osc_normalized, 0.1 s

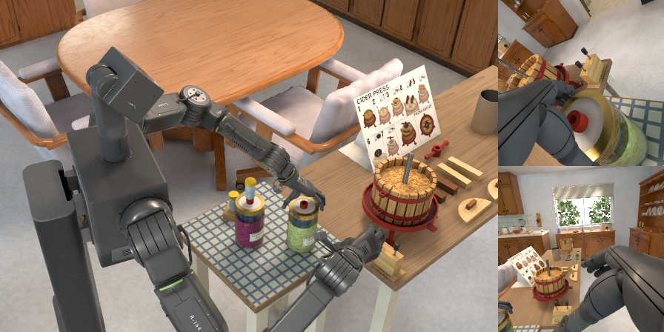R 523 -277 435, 24 75 -62, 96 -7 29, 81, tips 13 -10 103, 18 89 104, 3 90 105, -11 90 102, -24 88 86. L 610 108 164, -2 1 -100, -91 41 2, 81, tips 13 20 98, 18 -98 98, 3 -99 100, -10 -99 97, -23 -95 80. Base. Camera -104 -1075 1441, 32 71 -63, 92 -40 1

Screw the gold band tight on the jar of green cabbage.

[0.000, 0.002, 0.001, 0.000, 0.000, 0.000, -1.00, 0.000, 0.000, 0.000, 0.000, 0.000, 0.000, 0.000, 0.000, 0.000, 0.000, 0.000, 0.000, 0.000, 0.000, 0.000, 0.002, 0.003, 0.001, -0.008, 0.002, 0.275, -1.00, 0.000, 0.000, 0.000, 0.000, 0.000, 0.000, 0.000, 0.000, 0.000, 0.000, 0.000, 0.000, 0.000, 0.000, 0.000, 0.000, 0.000, 0.000]
